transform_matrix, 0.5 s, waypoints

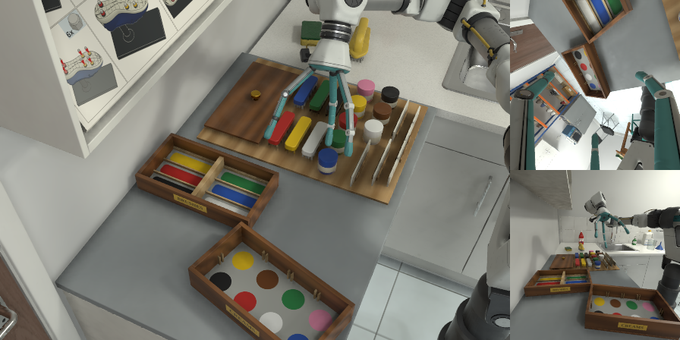R 424 -134 265, -1 65 -76, -95 -25 -20, 175, tips 0 -96 200, 83 48 200, -83 48 200. Base. Camera 301 682 1087, 20 -64 -74, -96 -29 0
matrix: 0.316 -0.949 -0.012 0.424 -0.715 -0.246 0.655 -0.134 -0.624 -0.199 -0.756 0.265; gripper: 0.175; thumb: 0.000 -0.096 0.200; index: 0.083 0.048 0.200; middle: -0.083 0.048 0.200
base: 0.000 0.000 0.000

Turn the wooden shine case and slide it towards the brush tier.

matrix: 0.695 -0.715 -0.075 0.422 -0.643 -0.665 0.380 -0.112 -0.322 -0.216 -0.922 0.222
